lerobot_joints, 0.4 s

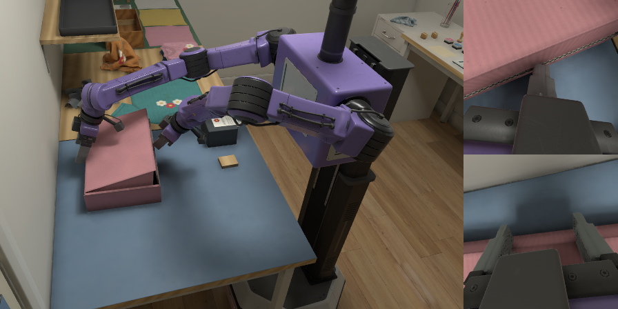R joints 73 21 108 45 -98 -78 49, 740 -221 69, 39 -1 -92, -3 -100 0, 86. L joints 110 -14 52 86 59 41 -106, 496 -184 79, 49 -35 -80, -58 -81 0, 0. Torso joints 729. Base. Camera 631 825 896, -28 -71 -64, -95 31 7
{"right_j1.pos": 72.6, "right_j2.pos": 20.7, "right_j3.pos": 108.2, "right_j4.pos": 45.5, "right_j5.pos": -97.8, "right_j6.pos": -77.9, "right_j7.pos": 49.0, "right_grip.pos": 91, "left_j1.pos": 109.9, "left_j2.pos": -13.6, "left_j3.pos": 52.0, "left_j4.pos": 86.1, "left_j5.pos": 58.5, "left_j6.pos": 41.0, "left_j7.pos": -106.3, "left_grip.pos": 0, "t1.pos": 729.0, "forward.pos": 0.0, "left.pos": 0.0, "turn_left.pos": 0.0}

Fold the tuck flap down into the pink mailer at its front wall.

{"right_j1.pos": 72.5, "right_j2.pos": 20.7, "right_j3.pos": 108.2, "right_j4.pos": 45.5, "right_j5.pos": -97.8, "right_j6.pos": -78.0, "right_j7.pos": 48.7, "right_grip.pos": 91, "left_j1.pos": 111.1, "left_j2.pos": -13.5, "left_j3.pos": 52.8, "left_j4.pos": 87.7, "left_j5.pos": 59.4, "left_j6.pos": 41.9, "left_j7.pos": -106.4, "left_grip.pos": 0, "t1.pos": 729.0, "forward.pos": 0.0, "left.pos": 0.0, "turn_left.pos": 0.0}
